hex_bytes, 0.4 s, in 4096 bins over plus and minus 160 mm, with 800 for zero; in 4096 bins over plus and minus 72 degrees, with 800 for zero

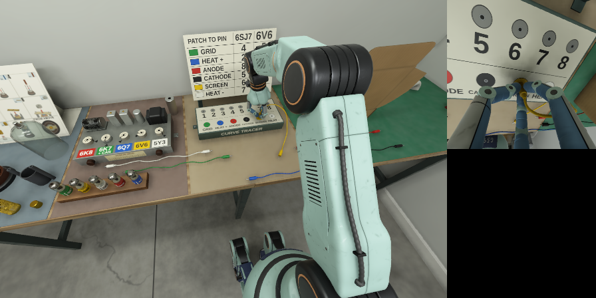R 166 554 566, 20 98 -1, 97 -20 -9, 6, tips 0 -9 145, 10 7 146, -10 6 145. Base. Head -10 56. Camera 621, 0 83 56, 100 0 0

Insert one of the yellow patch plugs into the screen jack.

80181B78D800800800D1D8007ED81F81681B8307E580A831800800800800800
